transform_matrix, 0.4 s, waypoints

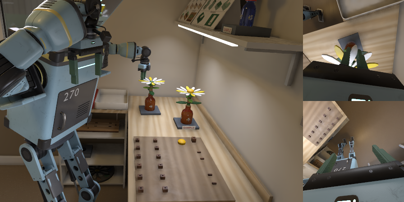R 303 -206 519, 0 0 -100, 0 -100 0, 110. L 86 739 242, -3 0 -100, 1 100 0, 19. Base. Camera 760 -807 733, -33 87 -36, 92 38 7
right matrix: 1.000 0.000 0.002 0.303 0.000 -1.000 0.002 -0.206 0.002 -0.002 -1.000 0.519; gripper: 0.110
left matrix: -1.000 0.005 -0.030 0.086 0.005 1.000 -0.004 0.739 0.030 -0.004 -1.000 0.242; gripper: 0.019
base: 0.000 0.000 0.000

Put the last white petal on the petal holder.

right matrix: 1.000 0.000 0.002 0.302 0.000 -1.000 0.001 -0.205 0.002 -0.001 -1.000 0.520
left matrix: -1.000 0.005 -0.031 0.086 0.005 1.000 -0.004 0.739 0.031 -0.004 -1.000 0.242; gripper: 0.034
